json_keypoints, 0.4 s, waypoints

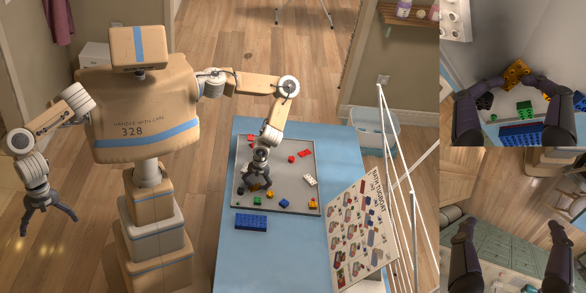R 406 -393 368, 0 0 -100, 0 100 0, 126, tips 0 -74 146, 0 74 147. L 197 431 14, 0 0 -100, 63 78 0, 26, tips 0 22 130, 0 -21 130. Base. Camera 1354 -312 1431, -68 33 -66, 40 92 5
{"right": {"points": [406.2, -393.3, 487.6, 406.1, -466.5, 367.7, 406.1, -320.4, 367.6], "thumb": [0.0, -74.4, 146.1], "index": [0.0, 73.7, 146.7]}, "left": {"points": [197.4, 430.6, 134.2, 211.5, 448.7, 14.2, 182.3, 412.7, 14.3], "thumb": [0.0, 21.8, 130.3], "index": [0.0, -21.2, 130.5]}, "base": [0.0, 0.0, 0.000]}

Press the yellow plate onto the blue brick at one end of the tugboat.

{"right": {"points": [406.0, -393.4, 487.7, 406.0, -466.5, 367.7, 405.9, -320.4, 367.7], "index": [0.0, 73.6, 146.8]}, "left": {"points": [197.0, 430.8, 137.6, 206.3, 443.0, 17.6, 186.7, 418.9, 17.6], "thumb": [0.0, 18.9, 128.7], "index": [0.0, -14.8, 129.0]}}
